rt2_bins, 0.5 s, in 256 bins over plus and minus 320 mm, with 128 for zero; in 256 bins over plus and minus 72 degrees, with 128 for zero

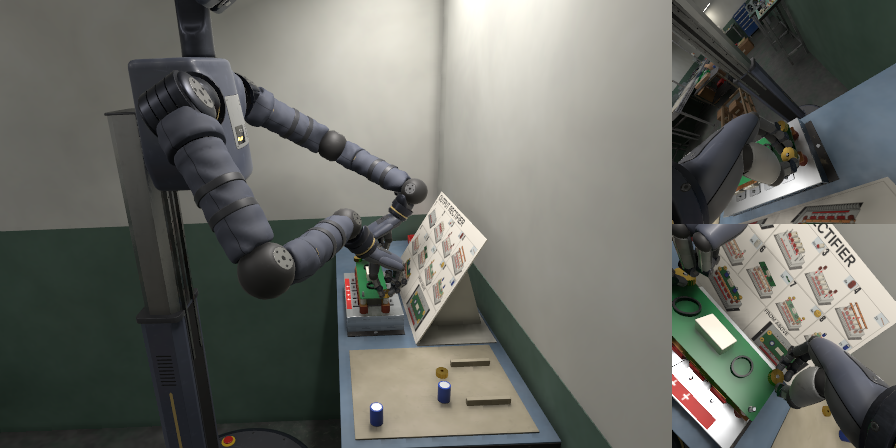R 454 -39 955, 0 -1 -100, 95 30 0, 10, tips 12 34 124, 23 64 125, 5 55 122, -11 43 56, -22 42 51. L 447 183 956, 0 0 -100, 99 13 0, 16, tips 21 -31 124, 23 -63 125, 6 -61 125, -10 -43 56, -22 -42 51. Base. Camera 369 -1039 1475, -3 95 -32, 100 2 -4

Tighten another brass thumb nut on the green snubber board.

0 128 128 128 128 128 86 255 124 128 128 128 130 129 128 127 128 128 128 128 128 128 128 128 128 128 128 128 86 255 127 128 128 128 128 128 128 127 128 128 128 128 128 128 128 128 128 128
